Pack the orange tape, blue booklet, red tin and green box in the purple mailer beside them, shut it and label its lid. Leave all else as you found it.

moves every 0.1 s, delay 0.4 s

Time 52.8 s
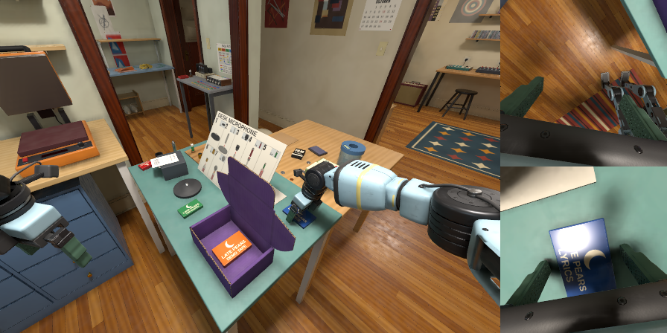C536 R546644374487598517579500562093e589563303 L406589299500600500598500480110e358540241 E494536

R500500500500500500490
hold
hold
hold
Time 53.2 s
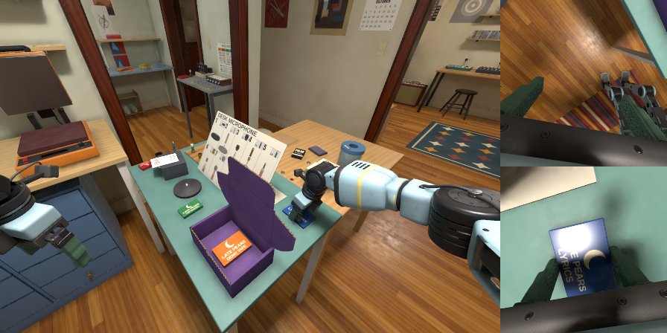C536 R546644374487598517579500561073e589563303 L406589299500600500598500480110e358540241 E494536

hold
R502485497e508487500
R505471490
R507468477
R507477463
R507488454
R506496448499500499500e534490480
R506500445e531492479
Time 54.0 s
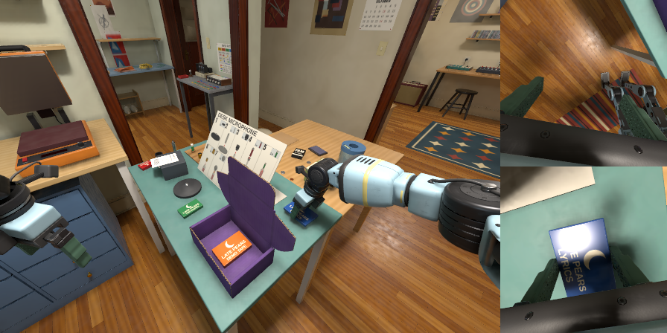C536 R547638373487598517579500561073e593558302 L406589299500600500598500480110e358540240 E494536

R505500447e528494479
R505501453e524498481
R504501462e519499484
R502500479
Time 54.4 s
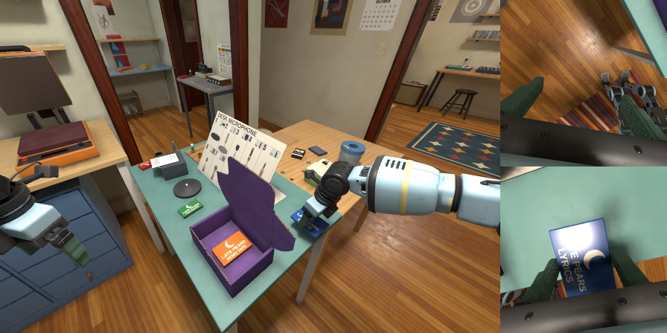C536 R549632354487598517579499561073e608553294 L406589299500600500598500480110e358540240 E494536

R500500493
hold
hold
hold
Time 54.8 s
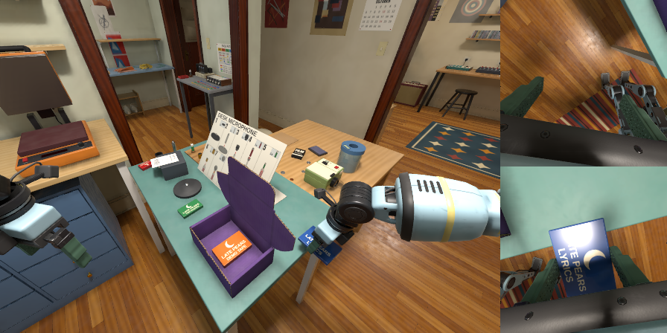C536 R551632334487598517579500561073e619551286 L406589299500600500598500480110e358540241 E494536

B498504495
B495512487
B491520478
R498498499 B489527472
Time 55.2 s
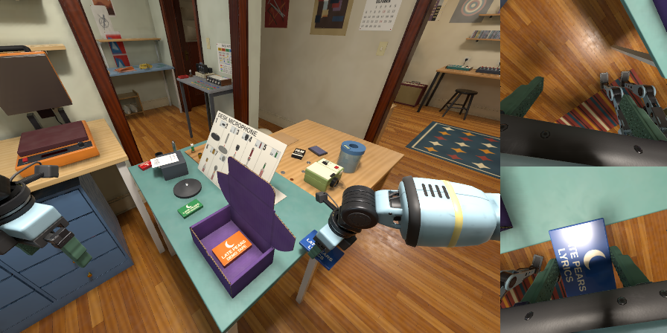C536 R551632332488598517579500561073e620551286 L406589299500600500598500480110e358540240 E494536

B487531468
B487532467
B487530468
B489526472
